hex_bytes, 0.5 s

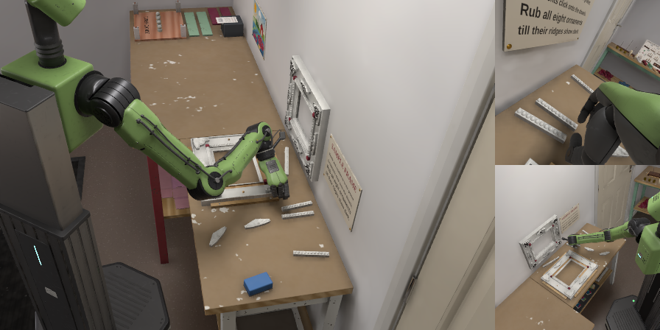R 151 1107 1170, 17 99 -2, 35 -7 -93, 10, tips 18 29 106, 18 65 108, 7 44 74, -10 40 66. Base. Camera 1171, 2 64 77, 100 -3 0

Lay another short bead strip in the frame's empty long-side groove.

8EE85D99F87C5AD8FDE5A800800800800800800800800800800800800800800800
